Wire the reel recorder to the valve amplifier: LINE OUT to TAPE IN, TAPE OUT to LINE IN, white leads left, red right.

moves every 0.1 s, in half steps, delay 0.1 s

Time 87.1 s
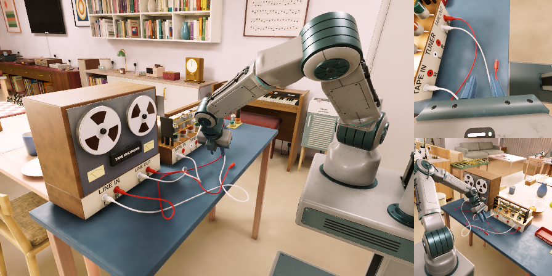C523 R520599446522583551591501459031e558503362

R555508519500516500500
R539506513500506500500
R520502507
hold
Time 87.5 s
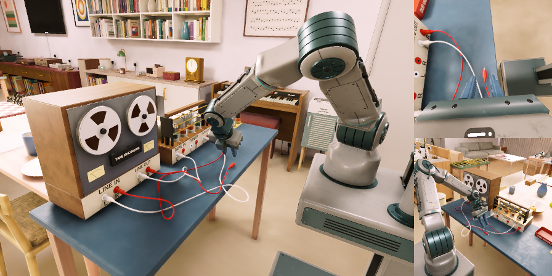C523 R531600449527583548587501450031e559502363

hold
hold
R502512504500500500495
R505526507
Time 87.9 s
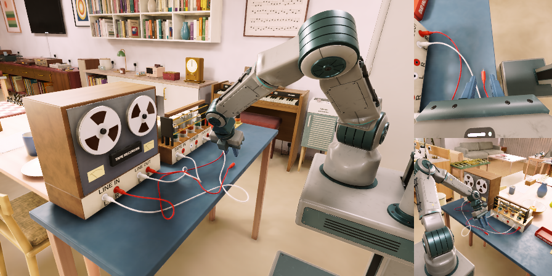C523 R531601450527583549587501450031e559502364

R505542510499500499500
R505550512
R505548512
R505538510
